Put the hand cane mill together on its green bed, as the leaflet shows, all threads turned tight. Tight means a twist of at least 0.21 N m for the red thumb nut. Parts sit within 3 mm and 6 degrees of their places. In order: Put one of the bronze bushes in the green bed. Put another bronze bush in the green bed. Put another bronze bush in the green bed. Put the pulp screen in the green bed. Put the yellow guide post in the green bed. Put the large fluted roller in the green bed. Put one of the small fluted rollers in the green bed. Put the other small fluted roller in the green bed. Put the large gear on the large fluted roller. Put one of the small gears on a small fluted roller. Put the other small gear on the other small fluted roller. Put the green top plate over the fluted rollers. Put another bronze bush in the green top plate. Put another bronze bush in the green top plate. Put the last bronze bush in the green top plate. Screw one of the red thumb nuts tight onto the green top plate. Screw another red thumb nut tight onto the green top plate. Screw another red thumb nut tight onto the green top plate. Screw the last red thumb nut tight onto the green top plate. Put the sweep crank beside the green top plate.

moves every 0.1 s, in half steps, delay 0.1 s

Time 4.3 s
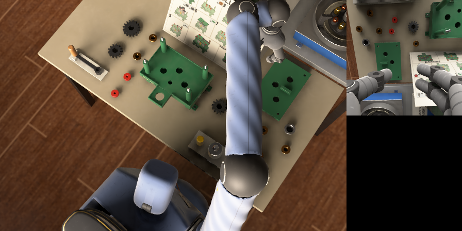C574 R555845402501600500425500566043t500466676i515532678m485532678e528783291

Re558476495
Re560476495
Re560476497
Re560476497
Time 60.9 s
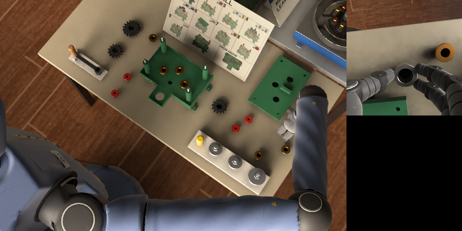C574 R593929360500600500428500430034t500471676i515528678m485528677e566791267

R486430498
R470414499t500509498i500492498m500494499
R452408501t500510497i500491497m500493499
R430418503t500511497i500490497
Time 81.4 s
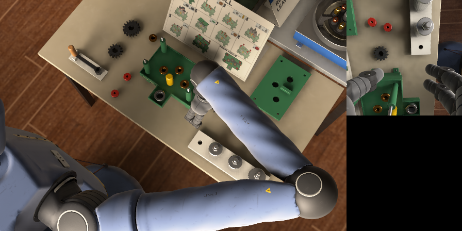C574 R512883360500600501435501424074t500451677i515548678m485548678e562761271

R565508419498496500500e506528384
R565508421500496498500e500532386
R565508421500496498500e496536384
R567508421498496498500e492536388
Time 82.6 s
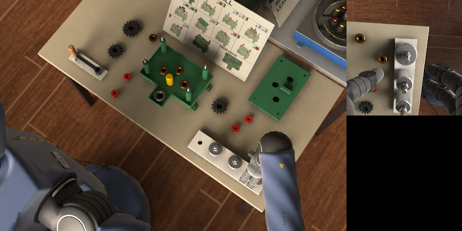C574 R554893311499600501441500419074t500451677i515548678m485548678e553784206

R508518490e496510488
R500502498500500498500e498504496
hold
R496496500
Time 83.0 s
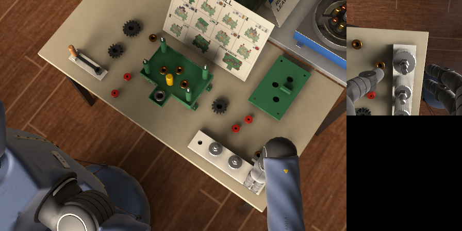C574 R555895310500600500441500419074t500451677i515548678m485548678e553785205

hold
hold
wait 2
R498496502
hold
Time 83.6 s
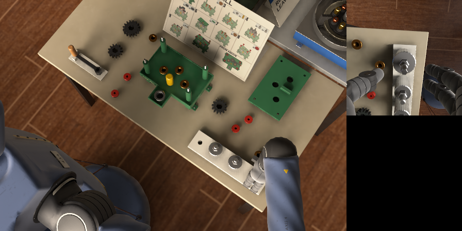C574 R555895310500600500441500419074t500451677i515548678m485548678e553785205

hold
hold
R496518498
R498546498
R500572498
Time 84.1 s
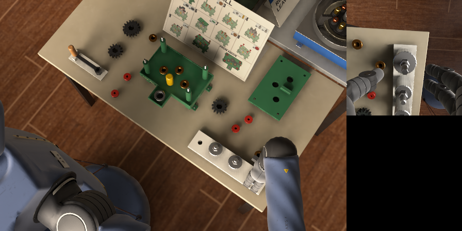C574 R555899310500600500441500419074t500451677i515548678m485548678e553786207

R498584500
R496578498
R496564498e506508514
R498542498e504506508
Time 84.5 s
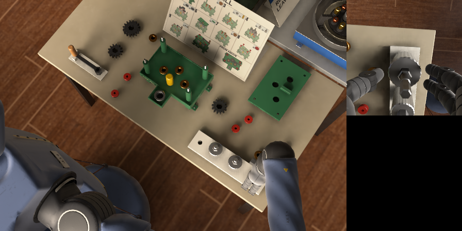C574 R556916310500600499441499419074t500451677i515548678m485548678e556788212

R496522498e500510498
R496508498e498510494
R498500500
hold
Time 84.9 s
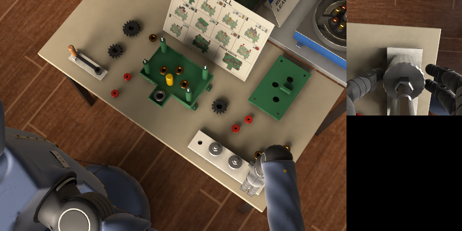C574 R556921310500600500441500419074t500451677i515548678m485548678e556789212

hold
Rt500508500i500492500m500492500
Rt500512500i500488500m500488500
R498496500t500512500i500488500m500488500
Rt500501500i500500499m500501500
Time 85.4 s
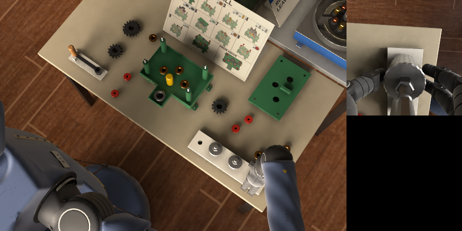C574 R556921310500600500441500419060t500458677i515540678m485540678e556789212

Rt500509498i500495499m500496499
Rt500519495i500487497m500488497
Rt500523494i500483497m500484497
hold
Rt500525493i500481496m500482496
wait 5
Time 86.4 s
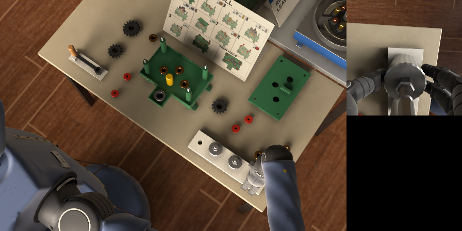C574 R556921310500600500441500419057t500460676i515539678m485539677e556789212

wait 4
R498490500
R498478500
R496460500
R496438502
R494414510
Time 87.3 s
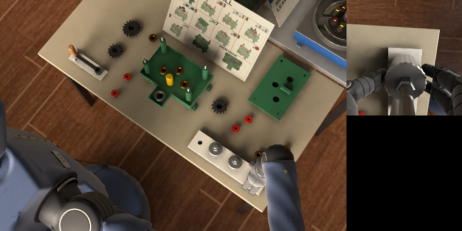C574 R556916310500600500441500419057t500460676i515540678m485539678e555789209

R492402518500504500500
R488402524500508500500
R488406528498512500500
R487406532498514500500
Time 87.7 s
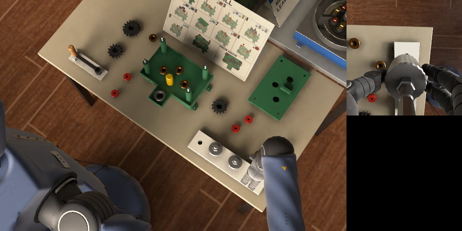C574 R554899313500600501438501422057t500460676i515540678m485539678e554787208

R483408534498518500500
R477412540500520500500
R471420548500520500500e513466542
R465428555498518500500e517458556
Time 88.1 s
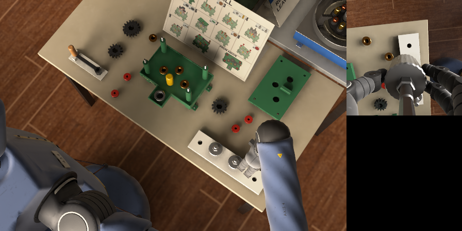C574 R551883321501600501428501431057t500460676i515540678m485539678e556781214

R459440563498518502500e515444568
R455452567500520502500e509432576
R455458571500520500500e509436576
R453462569500518500500e509456578
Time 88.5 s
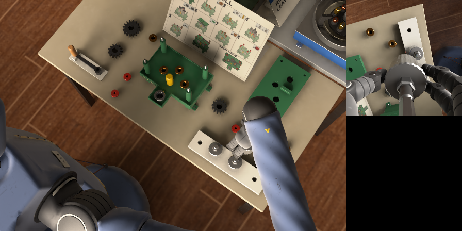C574 R542873335500600500418500442057t500460676i515540678m485539678e559769229

R451468569500518500500e507464580
R451470571500520500500e505466582
R449470573502520502500e497454582
R449468573502518502500e491444582
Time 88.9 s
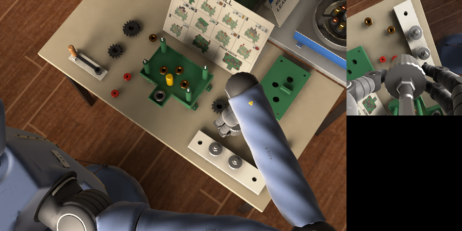C574 R531868352500600500410500457057t500460676i515540678m485539678e561756253

R451466571500518500500e491452580
R451468569500520500500e491468578
R451470569502520500500e489476576
R453468571502518500500e487478576
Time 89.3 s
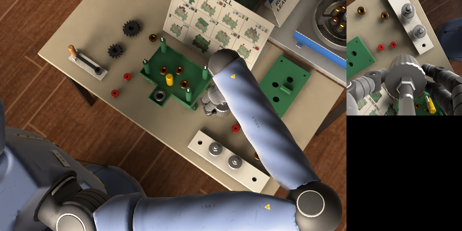C574 R521863368501600500404501470057t500460676i515540678m485539678e558747272

R451468571500518500500e485480580
R449468571500520502500e483482578
R449468571502520500500e481484574
R451470571502520500500e479486574
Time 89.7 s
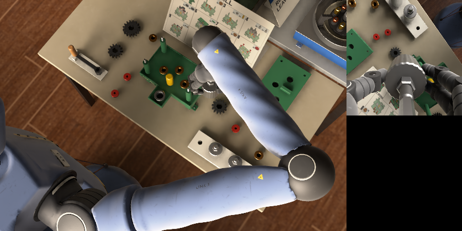C574 R512860382500600499401500483057t500460676i515540678m485539678e555744286

R451474571500518500500e477490576
R449484569500518500500e477496578
R447498567502520500500e477504576
R449516563502520500500e479514576
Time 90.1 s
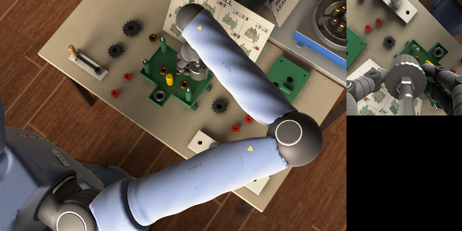C574 R501858397501600499400501497057t500460676i515540678m485539678e550741304

R453534555502518500500e483530572
R457548545502514500500e485538566
R463558535502510502500e487544558
R468564527502506502500e491546550
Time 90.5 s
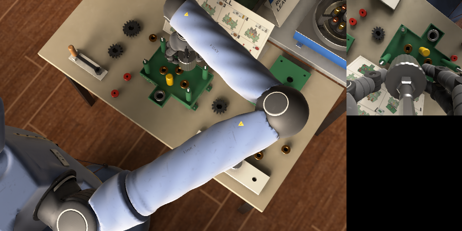C574 R491870410500600499401500511057t500460676i515540678m485539678e545748324

R472568524502502500500e491550548
R472568520e491550544
R476564516e493548536
R482550512e496538526
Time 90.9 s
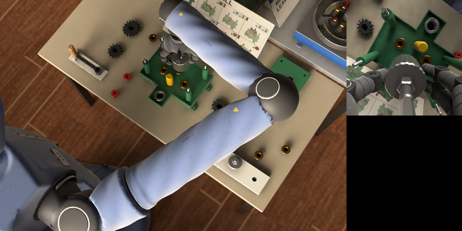C574 R486885415500600499401500512057t500460676i515540678m485539678e543756332

R490536506e498534518
R494518500e500522508
R496500498e500508502
Re500502500
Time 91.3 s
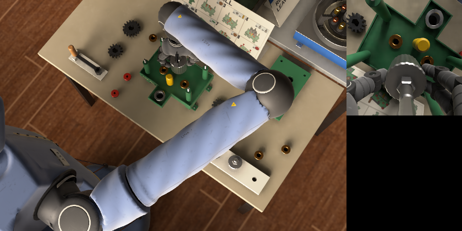C574 R485894416500600500401500512057t500460676i515540678m485539678e542763337

hold
hold
R498490500
hold
R498490498
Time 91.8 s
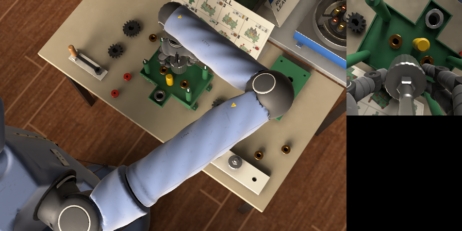C574 R485894416500600500401500511057t500460676i515540678m485539678e542763336

hold
hold
hold
R498498498
R498506498
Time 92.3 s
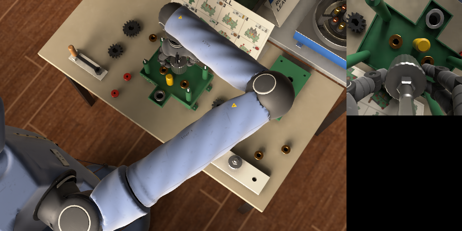C574 R485894416500600500401500511057t500460676i515540678m485539678e542763336

R498506496
R496500498
R496498498
R496498500e498504504
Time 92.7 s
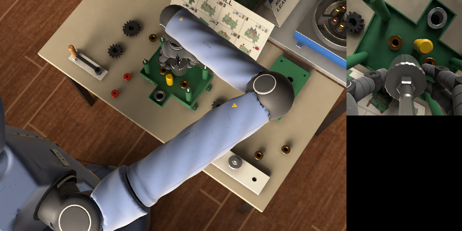C574 R485898415500600500401500511057t500460676i515540678m485539678e543766337

R498500500e498506504
R498502500e500508502
R498502500e500510502
R498500500e500510502
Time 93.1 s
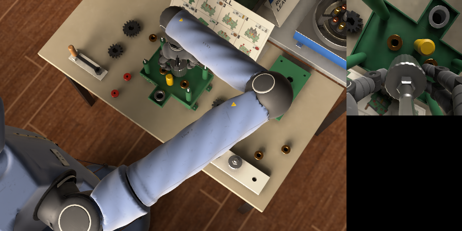C574 R485901416500600500401500511057t500460676i515540678m485539678e542767337

R496498500e500508502
R496494498e500502500
Re500502502
hold
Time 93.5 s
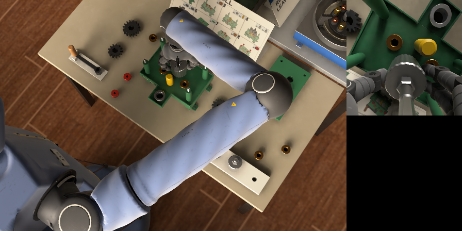C574 R485902416500600500401500511057t500460676i515540678m485539678e542768338

R498492500
hold
R498500500t500518495i500486497m500486497
Rt500506499i500495499m500495499
Rt500499500i500501500m500501500
Rt500498500i500502500m500502500
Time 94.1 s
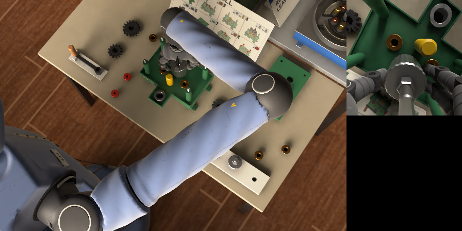C574 R485902416500600500401500511058t500459676i515540678m485539678e543768338

Rt500497500i500503500m500503500
Rt500496500i500504500m500504500
R496498498t500495500i500505500m500505500
Rt500497500i500502500m500503500
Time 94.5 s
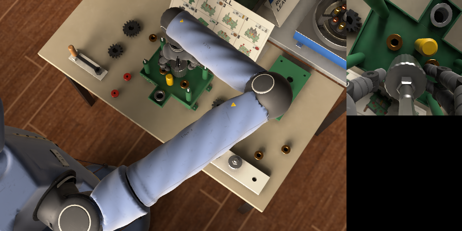C574 R485902416500600500401500511068t500454676i515545678m485544678e542768338

hold
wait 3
R498496500
R498486500
R496474498
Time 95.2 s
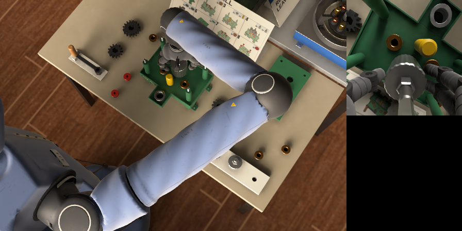C574 R485902416500600500401500511070t500453676i515546678m485545678e543768338

R496452498
R494434496e498458486
R490414490e496444482
R486406480e500444472
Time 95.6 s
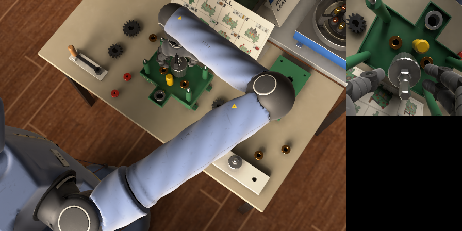C574 R484891415500600501401500511070t500453676i515546678m485545678e542762335

R495414458498496500500e511450454
R509436434498490500500
R525470418498486500500
R536500409498482500500
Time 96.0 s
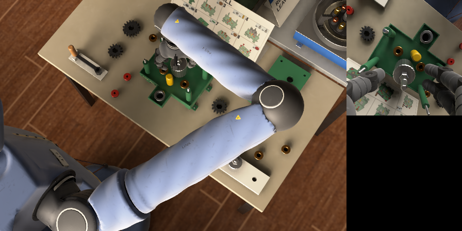C574 R485875404500600501400500507070t500453676i515546678m485545678e545751325

R542518407498482500500e541512413
R542524409498482500500e537518415
R539526413500482500500e536522411
R540528411500482500500e534524407
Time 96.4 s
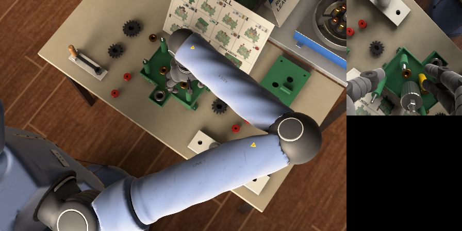C574 R494880384500600500400500493070t500453676i515546678m485545678e553752307

R542526411498482500500e532526405
R542526411498482500500e528528402
R542526411498482500500e524530398
R542526411500482500500e518528394
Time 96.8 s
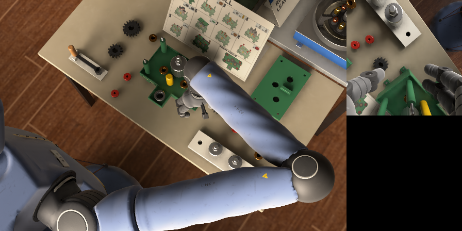C574 R504886365500600500402500479070t500453676i515546678m485545678e560757286

R542528411500482498500e516534390
R539528413500482498500e512538390
R537532417498486500500e508540394
R535534425498492500500e502538408
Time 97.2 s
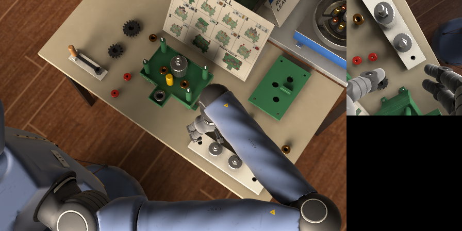C574 R514894344499600500406500465070t500453676i515546678m485545678e563766257

R523534446
R510530472
R502518490500500498500
hold
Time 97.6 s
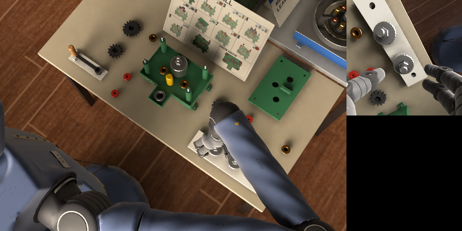C574 R518901336500600500407500464070t500453676i515546678m485545678e563771249

hold
hold
hold
R498516500500496500500t500503500i500496500m500497500e502524498
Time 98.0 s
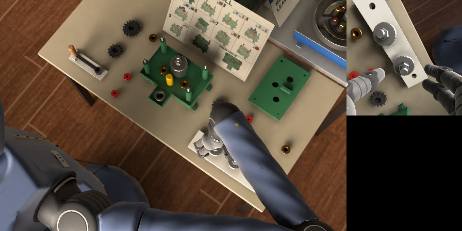C574 R518901336500600500407500464070t500453676i515546678m485545678e563771248

R498538502500492500500t500505500i500497500e506544498
R500556502t500503500i500497500e506550502
R500564500t500505500i500496500m500496500
R498558500t500500501i500499500m500499500e504546502
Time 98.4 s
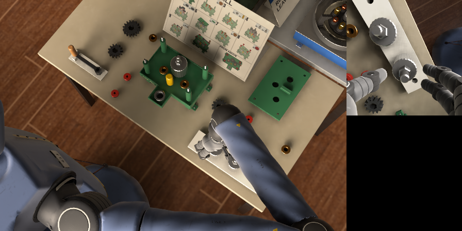C574 R519912336500600500408499460062t500457676i515542678m485542678e565780251

R496546498t500499500e502550494
R496530498e500538494
R498516498e500520492
R498506500e498510494
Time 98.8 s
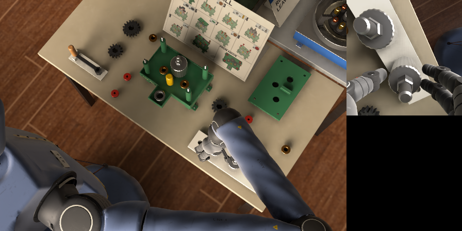C574 R519920336500600500408500460062t500457677i515542678m485542678e565787252

hold
hold
hold
Rt500504500i500496500m500496500
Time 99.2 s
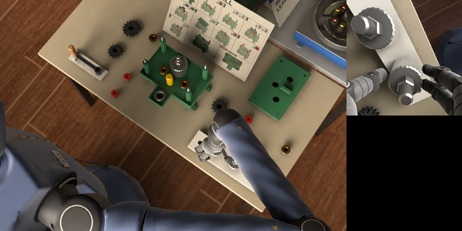C574 R519921336500600500408500461063t500456676i515542678m485542678e565787251

Rt500512500i500488500m500488500
Rt500512500i500488500
Rt500507500i500494500m500494500
Rt500505498i500497499m500497499
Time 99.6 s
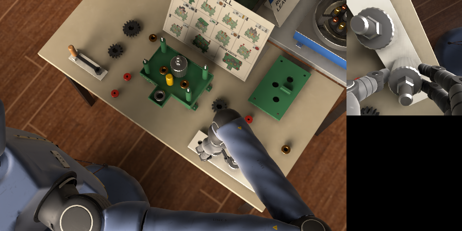C574 R519921336500600500408500460047t500464677i515534678m485534678e565787251

Rt500514495i500490497m500490497
Rt500523492i500483495m500484495
Rm500484496
Rt500523493i500482495m500482496
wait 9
R498494500
R498484500
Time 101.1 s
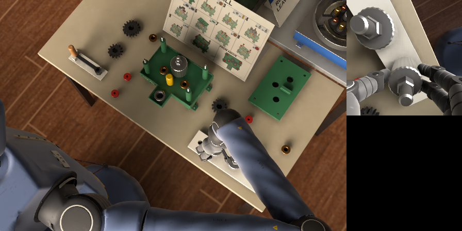C574 R519921336500600500408500460044t500466676i515533678m485532678e565787251

R496470500
R494450502
R490436506
R476418518e498460508
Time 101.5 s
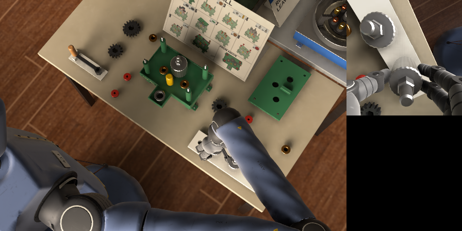C574 R518913336500600501408500461044t500466676i515533678m485533678e565784249

R464410527498498500500
R455410533498492500500
R453416533498488500500
R451416535500486500500e493452546
